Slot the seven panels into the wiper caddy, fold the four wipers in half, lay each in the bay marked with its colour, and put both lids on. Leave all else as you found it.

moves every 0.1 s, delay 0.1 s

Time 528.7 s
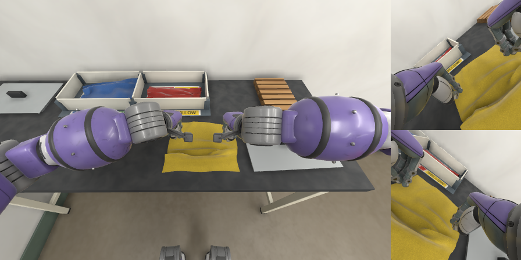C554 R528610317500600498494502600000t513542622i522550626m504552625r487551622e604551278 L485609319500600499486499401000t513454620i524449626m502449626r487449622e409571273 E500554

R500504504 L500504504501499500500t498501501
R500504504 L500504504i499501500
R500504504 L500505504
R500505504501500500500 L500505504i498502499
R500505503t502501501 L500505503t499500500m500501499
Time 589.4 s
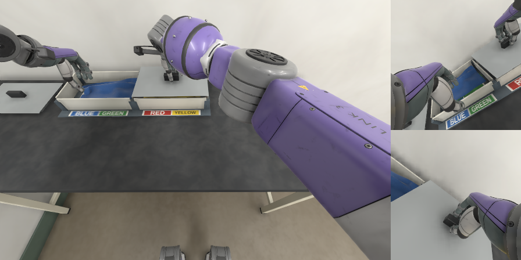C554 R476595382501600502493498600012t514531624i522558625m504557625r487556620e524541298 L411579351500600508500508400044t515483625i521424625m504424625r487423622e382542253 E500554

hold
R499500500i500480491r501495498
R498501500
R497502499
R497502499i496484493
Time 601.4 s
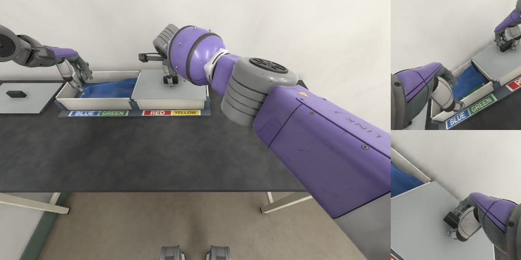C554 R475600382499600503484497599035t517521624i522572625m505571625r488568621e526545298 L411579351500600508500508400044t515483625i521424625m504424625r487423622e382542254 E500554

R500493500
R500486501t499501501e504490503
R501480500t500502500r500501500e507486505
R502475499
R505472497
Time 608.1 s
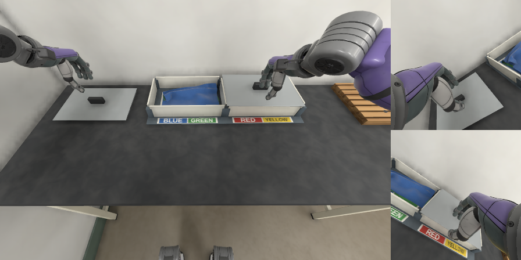C554 R556579342500600508499492600036t515522624i522572625m504572625r488573621e616537266 L411579351500600508500508400044t515483625i521424625m504424625r487423622e382542254 E500554

hold
hold
hold
L499502502t501496500i500501500m500501500r500503500
L496505504500501500500t501490498i500505499m500503499
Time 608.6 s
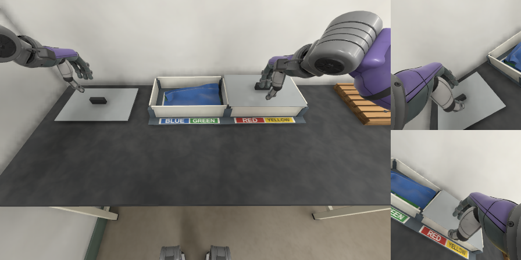C554 R556579342500600508499492600036t515522624i522572625m504572625r488573621e616537266 L411579351500600508500508400044t515483625i521424625m504424625r487423622e382542254 E500554

L494508507499502500500t500496500i500501500m500501500
L493510510499502500500t500492499i500504500m500503500
L491513513499503500500t500503500i500500501m500501500
L489517515499503500500t500504500
L488518516499504501500i500499500
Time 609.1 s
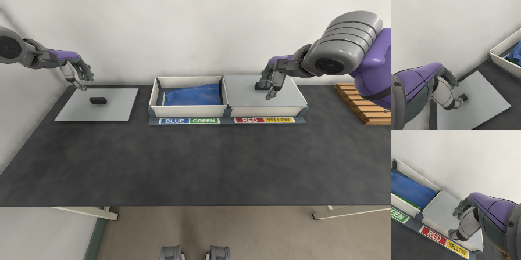C554 R556579342500600508499492600036t515522624i522572625m504572625r488573621e616537266 L408583355501600507497507400032t515474624i521428625m504427625r487426622e384544256 E500554

L488519517499504501500
L487519517499504500500
L488519516499503500500
L489520515499503501500
L491521513499503501500
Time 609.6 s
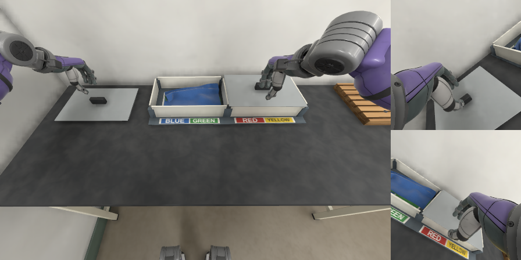C554 R556579342500600508499492600036t515522624i522572625m504572625r488573621e616537266 L402593363501600504491504401037t515479624i521427625m504427625r487426622e388548263 E500554

L493523509499502500500
L495525506
L497526503500501500500
L499525502
L499523501
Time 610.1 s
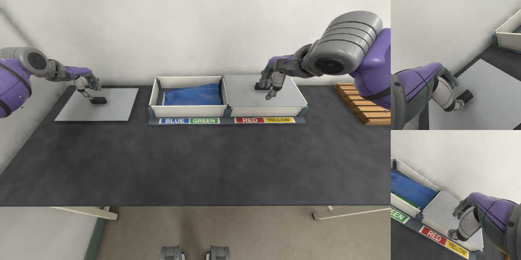C554 R556579342500600508499492600036t515522624i522572625m504572625r488573621e616537266 L399605368501600503487503401037t515479624i521427625m504427625r487426622e393553269 E500554

L500519500
L500513500
L500509500
L501505500
hold
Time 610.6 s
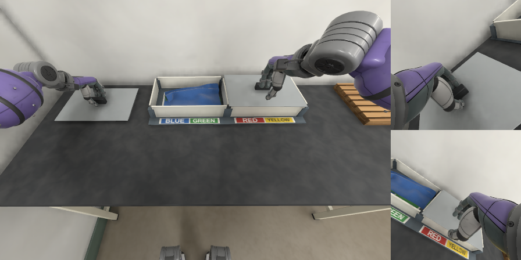C554 R556579342500600508499492600036t515522624i522572625m504572625r488573621e616537266 L398614368501600503487503401037t515479624i521427625m504427625r487426622e396556270 E500554

hold
hold
Lt500496500i500505500m500504500r500506500
hold
Lt500496500i500505500m500504500r500506500
Lt500497500i500506500m500504500r500506500
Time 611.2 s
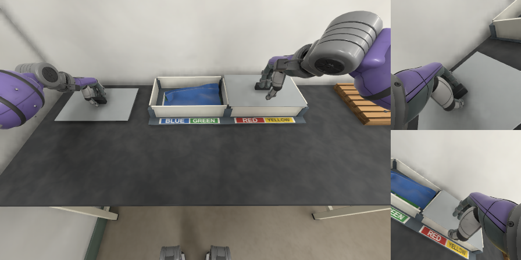C554 R556579342500600508499492600036t515522624i522572625m504572625r488573621e616537266 L399614368501600503487503401031t515477624i521431626m504430625r487431622e396557269 E500554

Lt500497500i500505500m500504500r500506500
Lt500497501i500506500m500504501r500506499
Lt500497500i500506499m500504500r500506499
Lt500496500i500506500m500505500r500506500
Lt500495500i500505500m500506500
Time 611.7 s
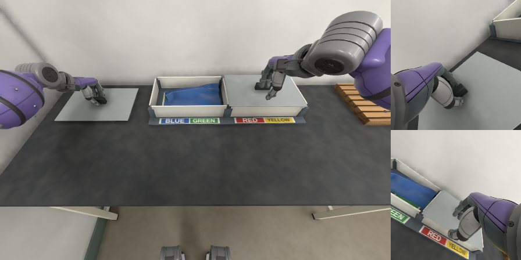C554 R556579342500600508499492600036t515522624i522572625m504572625r488573621e616537266 L399614368501600503487503401020t515473625i521439625m504436626r487440621e396556269 E500554

Lt499500500i500499500m500505500r500505500
Lm500505500r500506500
Lt500500499i500499499m500506499
Lt500497500i500502500m500501500r500501499
Lt501482495i499509497m500503498r501501499
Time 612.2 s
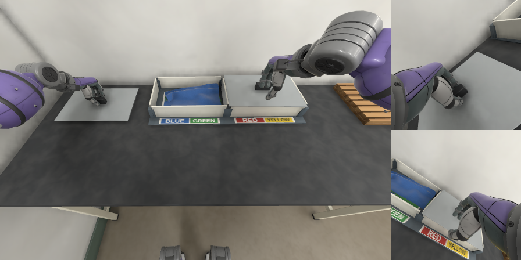C554 R556579342500600508499492600036t515522624i522572625m504572625r488573621e616537266 L399614368501600503487503401017t515473625i521439625m504443626r487446623e396556269 E500554

Lt503468489i499516494m501506496r501502499
Lt504461482i499520491m501510494r501506497
Lt504463483i499520491r501507497
Lt504463483i499521491m500511495
hold
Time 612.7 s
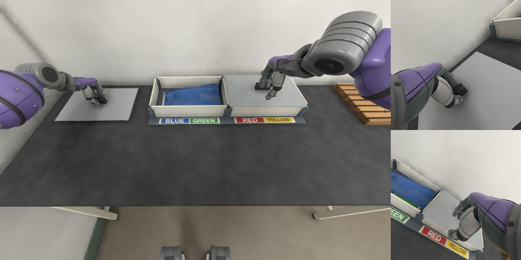C554 R556579342500600508499492600036t515522624i522572625m504572625r488573621e616537266 L399614368501600503487503401012t516469624i520442625m504443625r487446622e396556269 E500554

hold
hold
L500496500
L500492500t500462482
L500485500
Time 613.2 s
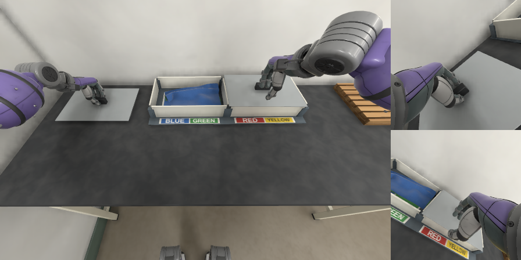C554 R556579342500600508499492600036t515522624i522572625m504572625r488573621e616537266 L398614368501600502487502401012t518470625i527443625m504445625r488447622e396556269 E500554

L500480500e494489498
L499473500
L499469500
L500466500i493520490
L501466500
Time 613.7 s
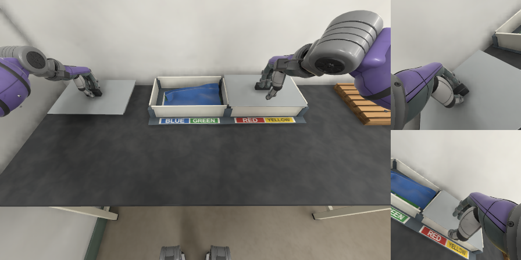C554 R556579342500600508499492600036t515522624i522572625m504572625r488573621e616537266 L398602368501600503487503401012t518471625i526443625m504445625r488447622e393551269 E500554

L504469500
L508474500
L516481501
L524489501
L531495502
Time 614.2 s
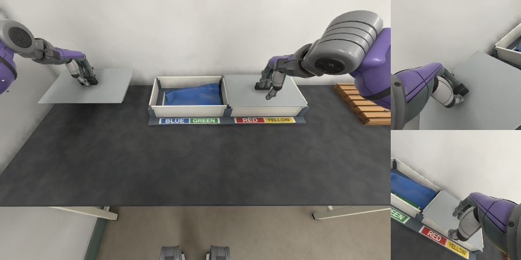C554 R556579342500600508499492600036t515522624i522572625m504572625r488573621e616537266 L403589368501600503487503401012t518470625i525443625m504445625r488447622e392547269 E500554

L532498502
L534500501t500462482i495522490r501507497e505500506
L534500501
L534499501
L534500501
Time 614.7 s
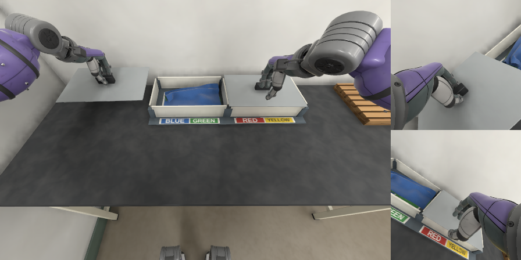C554 R556579342500600508499492600036t515522624i522572625m504572625r488573621e616537266 L420589369501600503487503401012t517470624i522442626m503445625r488448621e394547272 E500554

L534500501
L534500502t499463482
L534499502
L535499501
L534499501
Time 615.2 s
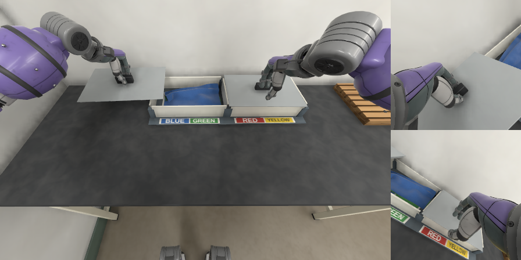C554 R556579342500600508499492600036t515522624i522572625m504572625r488573621e616537266 L437589370501600503487503401012t517469624i521442626m503445625r488448621e399550277 E500554

L533499501e513500512
L534500502t498463482e515499513
L534499502
L534500501
L534500501500501500500
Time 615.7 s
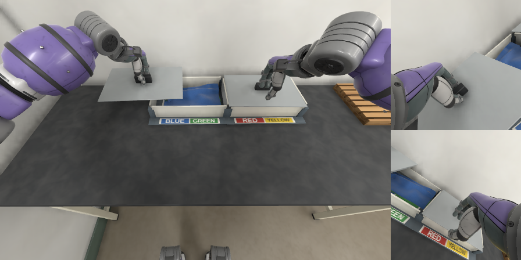C554 R556579342500600508499492600036t515522624i522572625m504572625r488573621e616537266 L455589371501600503487503401012t517469624i521442626m503445625r487448621e407551283 E500554

L534499501
L534499501t497463482
L534499501
L533500502
L534500502e522498512
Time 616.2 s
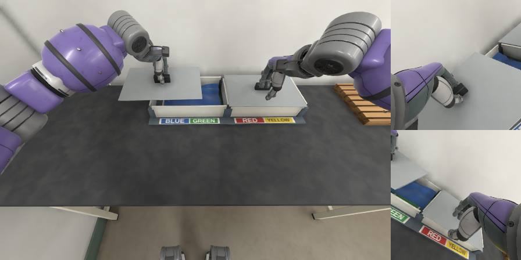C554 R556579342500600508499492600036t515522624i522572625m504572625r488573621e616537266 L472589371501600503486503401012t517469624i521442626m503444625r487447622e417552290 E500554

L534500501
L534499501
L534499501
L532501501
L527504501
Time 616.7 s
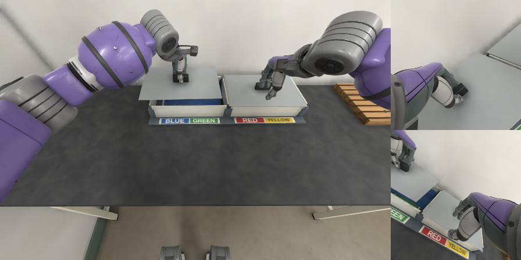C554 R556579342500600508499492600036t515522624i522572625m504572625r488573621e616537266 L490589372501600503486503401012t517469624i521442626m503444625r487447622e429552295 E500554

L517508501t496463483
L508512500
L502513500
L501510500
L500505500
